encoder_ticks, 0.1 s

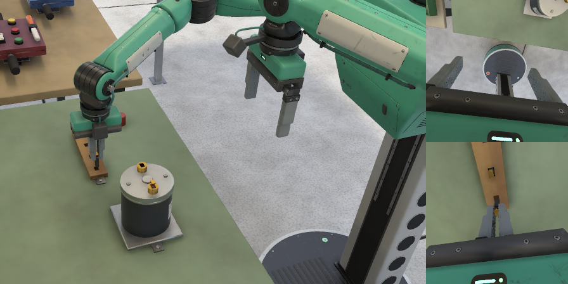R joints 89 17 -108 52 -80 75 -58, 777 -169 63, 1 -1 -100, -100 -3 -1, 7. L joints 125 41 -103 97 -63 97 -125, 561 204 400, 0 0 -100, 0 -100 0, 110. Torso joints 666. Camera 1003 870 914, -37 -71 -60, -91 39 10
3064,2240,817,2635,1139,2899,1389,7,3471,2509,879,3154,1334,3154,631,110,666

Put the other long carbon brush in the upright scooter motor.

3113,2239,807,2679,1164,2923,1425,0,3474,2509,881,3151,1336,3157,630,110,663
